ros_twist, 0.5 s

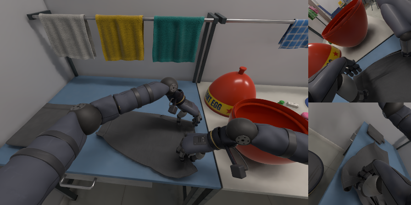R 358 -125 837, 1 3 -100, 21 98 3, 2, tips 16 42 123, 20 60 126, 3 58 125, -13 54 122, -28 54 110. L 533 -156 832, 0 2 -100, 10 99 2, 52, tips 15 -13 124, 21 -80 125, 4 -80 125, -13 -81 122, -28 -83 109. Base. Head 0 42. Camera 134 0 1327, 74 0 -67, 0 -100 0

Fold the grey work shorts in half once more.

right_twist: {linear: {x: 0.001, y: -0.001, z: -0.007}, angular: {x: -0.03, y: -0.11, z: 0.00}}
right_gripper: {position: 0.000}
right_thumb: {thumb_x: 0.000, thumb_y: 0.000, thumb_z: 0.000}
right_index: {index_x: 0.000, index_y: 0.000, index_z: 0.000}
right_middle: {middle_x: 0.000, middle_y: 0.000, middle_z: 0.000}
right_ring: {ring_x: 0.000, ring_y: 0.000, ring_z: 0.000}
right_little: {little_x: 0.000, little_y: 0.000, little_z: 0.000}
left_twist: {linear: {x: 0.006, y: -0.006, z: -0.001}, angular: {x: 0.00, y: 0.00, z: 0.21}}
left_gripper: {position: 0.052}
left_thumb: {thumb_x: 0.000, thumb_y: 0.000, thumb_z: 0.000}
left_index: {index_x: 0.000, index_y: 0.000, index_z: 0.000}
left_middle: {middle_x: 0.000, middle_y: 0.000, middle_z: 0.000}
left_ring: {ring_x: 0.000, ring_y: 0.000, ring_z: 0.000}
left_little: {little_x: 0.000, little_y: 0.000, little_z: 0.000}
cmd_vel: {linear: {x: 0.000, y: 0.000}, angular: {z: 0.000}}
head: {pan: 0.00, tilt: 0.00}
